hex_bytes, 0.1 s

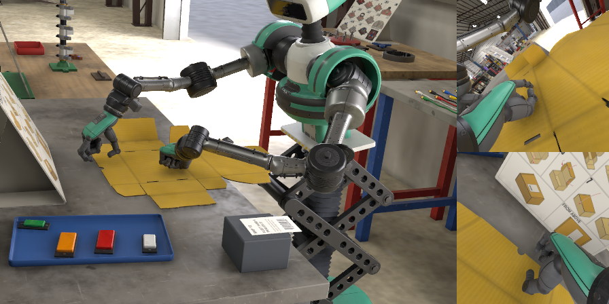R -297 675 1722, 12 99 6, -86 14 -49, 25, tips 16 19 106, 16 74 107, 6 44 74, -10 40 66, -21 39 60. L -84 698 1716, -12 96 25, 39 28 -88, 0, tips 33 -78 95, 29 -112 121, 5 -40 64, -10 -37 59, -22 -38 54. Base. Camera 688, 3 34 94, 100 -9 0

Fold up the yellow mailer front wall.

80080A816802801814BD0800800800800800800800800800800800800800800800800800800800800800FFF800800800800800800800800800800800800800800800800800800
